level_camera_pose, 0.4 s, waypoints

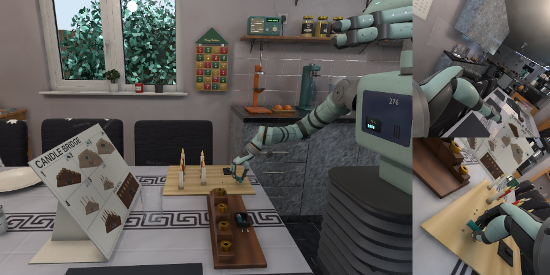R 144 427 960, 0 100 0, -100 0 -6, 10, tips 13 28 104, 20 50 105, 6 50 105. L 165 -40 325, -87 15 47, 48 4 88, 81, tips 13 10 103, 18 -89 104, 3 -89 105. Base. Camera 464, 0 26 97, 100 -2 0
R536607490500600500400500494010t500500500i500500500m500500500 L541490331413515547548504588081t500500500i500500500m500500500 B500500500

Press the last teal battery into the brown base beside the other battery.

R536606490500600500400500494000t502519493i499491497m499491496
